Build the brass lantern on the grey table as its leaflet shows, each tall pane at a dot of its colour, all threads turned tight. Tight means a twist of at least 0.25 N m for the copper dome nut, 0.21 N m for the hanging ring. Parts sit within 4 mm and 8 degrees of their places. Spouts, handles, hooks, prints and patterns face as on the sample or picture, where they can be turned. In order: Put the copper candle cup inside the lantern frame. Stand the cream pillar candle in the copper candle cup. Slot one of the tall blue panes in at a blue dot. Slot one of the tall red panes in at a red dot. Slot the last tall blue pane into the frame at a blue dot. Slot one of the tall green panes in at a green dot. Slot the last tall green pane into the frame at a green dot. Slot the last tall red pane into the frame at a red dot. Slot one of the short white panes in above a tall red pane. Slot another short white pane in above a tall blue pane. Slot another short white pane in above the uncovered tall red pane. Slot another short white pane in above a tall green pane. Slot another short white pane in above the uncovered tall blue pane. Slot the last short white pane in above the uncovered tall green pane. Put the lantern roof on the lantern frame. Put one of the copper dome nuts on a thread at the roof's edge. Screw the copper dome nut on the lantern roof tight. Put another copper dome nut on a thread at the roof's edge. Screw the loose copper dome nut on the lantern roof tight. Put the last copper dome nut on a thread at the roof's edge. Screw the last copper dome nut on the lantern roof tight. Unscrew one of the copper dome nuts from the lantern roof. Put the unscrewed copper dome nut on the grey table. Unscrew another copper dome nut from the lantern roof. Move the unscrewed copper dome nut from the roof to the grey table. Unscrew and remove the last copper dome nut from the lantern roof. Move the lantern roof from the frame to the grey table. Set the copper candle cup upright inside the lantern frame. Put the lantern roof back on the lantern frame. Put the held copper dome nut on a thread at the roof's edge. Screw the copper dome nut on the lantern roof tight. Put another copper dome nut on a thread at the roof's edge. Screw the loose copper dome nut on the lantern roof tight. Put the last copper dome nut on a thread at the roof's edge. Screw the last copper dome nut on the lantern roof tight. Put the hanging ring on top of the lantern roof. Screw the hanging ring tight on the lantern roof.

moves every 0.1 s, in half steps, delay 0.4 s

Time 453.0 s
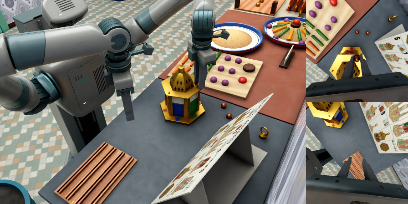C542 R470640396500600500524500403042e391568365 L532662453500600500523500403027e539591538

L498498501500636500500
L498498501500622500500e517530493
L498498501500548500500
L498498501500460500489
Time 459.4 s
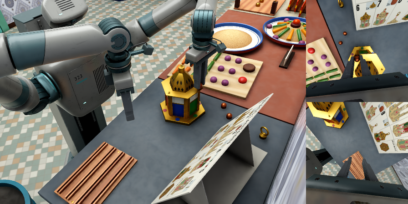C542 R470640396500600500524500403042e391568365 L532662453499600500448500415022e543597537

L496498499500446500500
L496498499500536500510e507510494
L496498499500608500506
L496498501500638500500
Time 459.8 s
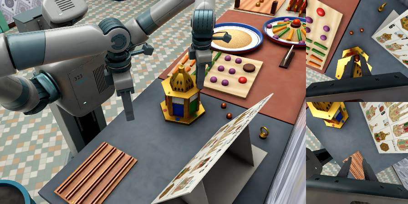C542 R470640396500600500524500403042e391568365 L532662453500600500518500402022e540592538

L498498501500646500500e524540491
L501498502500646500500
L498498501500646500500e519532493
L498498501498630501500
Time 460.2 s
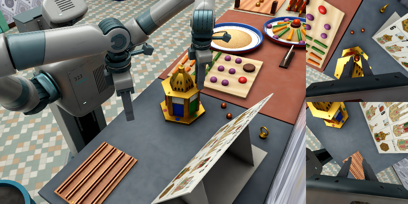C542 R470640396500600500524500403042e391568365 L532661453500600500502500400028e540592538

L498498501498554501500
L498500501500464500488
L498500501500394500500e485474500
L496498499502364499500
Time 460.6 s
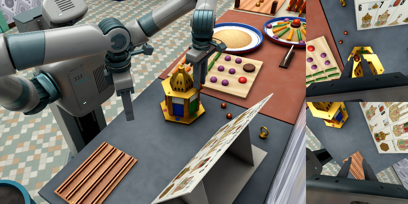C542 R470640396500600500524500403042e391568365 L532661453500600500428500431028e543598537

L496498499500354500500
L496498501502352499500
L496498501502352499504e477458498
L496498501502368499500
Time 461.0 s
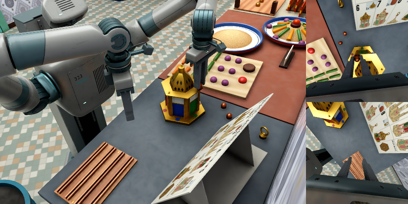C542 R470640396500600500524500403042e391568365 L532661453499600500448499415023e543597537

L496500499502446499500
L496500499500536500510
L496500499500608500505e519530493
L500498500500638500500
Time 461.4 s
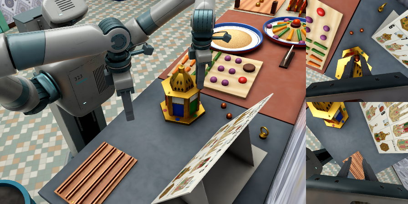C542 R470640396500600500524500403042e391568365 L532661453500600499527499404023e539591538

L501498502500646500500
L499496502500646500500e523538492
L496498501500646500500
L498498501500632500500
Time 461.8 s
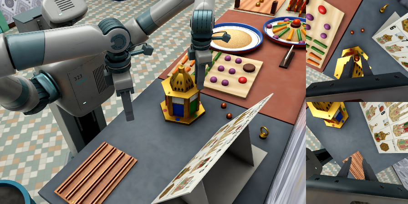C542 R470640396500600500524500403042e391568365 L532662453500600500492499400028e541594538

L498498501500556500500
L498498501500470500488e496492499
L498498501500402500500
L496498499500372500500
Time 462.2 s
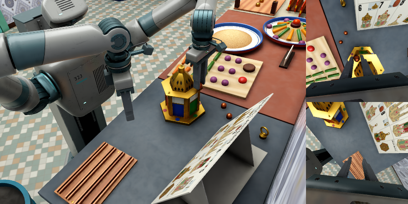C542 R470640396500600500524500403042e391568365 L532661453500600500428500431028e544598537

L496498501500364500500e480464502
L496498501500362500500
L496498499500364500504
L496498499502370499500e476462496
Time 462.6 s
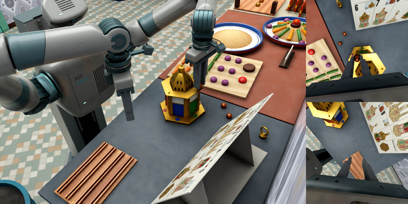C542 R470640396500600500524500403042e391568365 L532662453499600500437500423022e544599537

L496498499502406499500
hold
hold
L496498501500496500500
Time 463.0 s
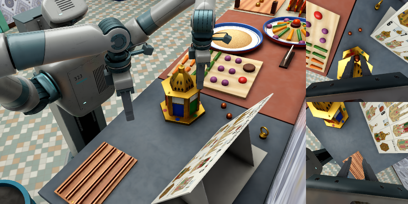C542 R470640396500600500524500403042e391568365 L532662453500600499509499400023e541593538

hold
hold
hold
hold
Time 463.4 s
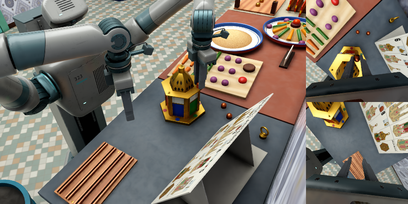C542 R470640396500600500524500403042e391568365 L532662453500600499540500408023e538590538

L496498499500544500510
L496496499500588500505
L498496499500624500500e524536491
L500498500500634500500
L501500502500636500500
L498500501500636500500e521534492
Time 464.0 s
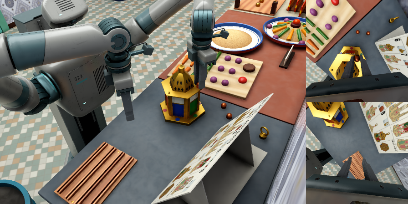C542 R470640396500600500524500403042e391568365 L532662453500600499531499405033e539591538

L496498501500636500500
L496498501500622500500
L496498501500548500500
L498498501500460500488e494490500
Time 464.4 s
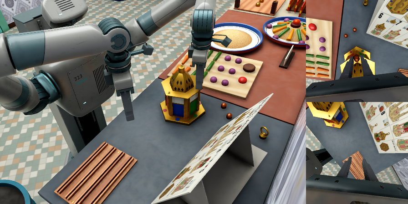C542 R470640396500600500524500403042e391568365 L532662453499600500457500410028e543598537

L498498501500392500500
L498496501500362500500
L496496501500354500500e480462502
L498496501500354500500
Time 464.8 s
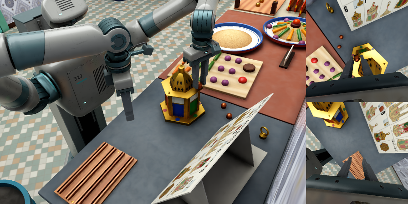C542 R470640396500600500524500403042e391568365 L532662453499600500415500447028e545601537

L498496499502354499500
L498496499502368499500e476462496
L498496499500446500500
L496496501500536500510
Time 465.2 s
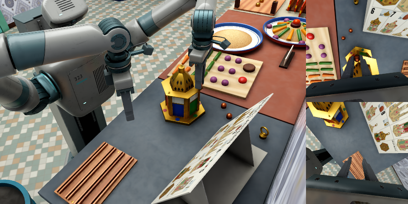C542 R470640396500600500524500403042e391568365 L532662453499600500467499406022e542596538

L496496501500606500506e519528495
L498498501500636500500
L498500501500646500500
L498500501500646500500e523540492
